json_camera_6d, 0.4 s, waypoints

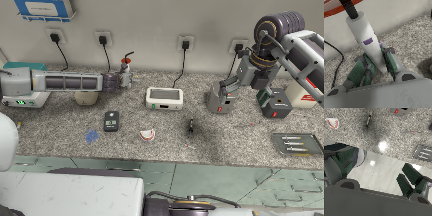R 249 -24 588, -4 65 76, 100 6 1, 112. L -183 -173 1009, 20 -27 94, 97 22 -14, 24. Camera 743, 4 -65 -76
{"right": {"position": [0.249, -0.024, 0.588], "rotation": [0.037, -0.760, 0.648, 0.998, 0.055, 0.008], "gripper": 0.112}, "left": {"position": [-0.183, -0.173, 1.009], "rotation": [0.170, -0.936, -0.308, 0.966, 0.221, -0.136], "gripper": 0.024}}

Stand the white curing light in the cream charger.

{"right": {"position": [0.249, -0.024, 0.588], "rotation": [0.037, -0.761, 0.647, 0.998, 0.054, 0.007], "gripper": 0.112}, "left": {"position": [-0.187, -0.183, 0.994], "rotation": [0.170, -0.936, -0.309, 0.966, 0.220, -0.136], "gripper": 0.012}}
